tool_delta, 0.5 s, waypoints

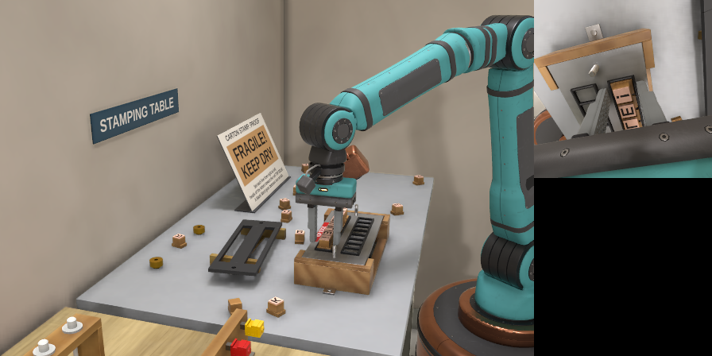R 112 445 1051, 0 100 0, -95 0 32, 37. Camera 527, 0 29 96, 100 1 0

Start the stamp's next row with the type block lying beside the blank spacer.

R546512450498496413500
